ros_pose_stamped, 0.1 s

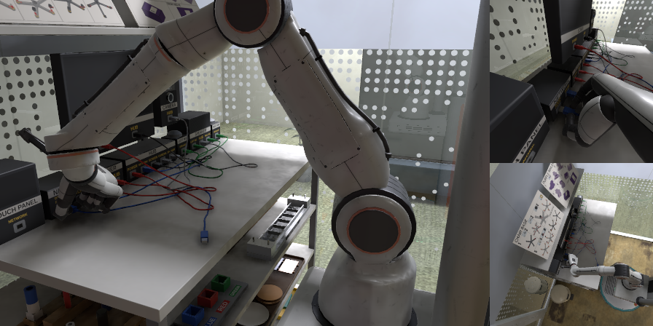R 749 -27 15, 54 5 -84, 8 -100 0, 2, tips 25 50 154, 26 82 156, 9 64 89, -14 61 79, -31 59 72. Base. Camera -1 608 415, 40 -87 -30, -91 -42 -1
pose: {position: {x: 0.7488, y: -0.0273, z: 0.0147}, orientation: {x: -0.959, y: -0.036, z: -0.282, w: 0.013}}
gripper: {position: 0.0018}
thumb: {thumb_x: 0.0247, thumb_y: 0.0501, thumb_z: 0.1537}
index: {index_x: 0.0257, index_y: 0.0823, index_z: 0.1562}
middle: {middle_x: 0.0091, middle_y: 0.0641, middle_z: 0.0889}
ring: {ring_x: -0.0142, ring_y: 0.0612, ring_z: 0.0795}
little: {little_x: -0.0309, little_y: 0.0592, little_z: 0.0721}
base: {forward: 0.0000, left: 0.0000, turn_left: 0.000}

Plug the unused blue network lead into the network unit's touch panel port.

pose: {position: {x: 0.7542, y: -0.0273, z: 0.0147}, orientation: {x: -0.959, y: -0.035, z: -0.282, w: 0.013}}
gripper: {position: 0.0000}
thumb: {thumb_x: 0.0257, thumb_y: 0.0551, thumb_z: 0.1527}
index: {index_x: 0.0267, index_y: 0.0763, index_z: 0.1532}
middle: {middle_x: 0.0091, middle_y: 0.0645, middle_z: 0.0888}
ring: {ring_x: -0.0144, ring_y: 0.0617, ring_z: 0.0791}
little: {little_x: -0.0302, little_y: 0.0592, little_z: 0.0721}
base: {forward: 0.0000, left: -0.0001, turn_left: 0.000}
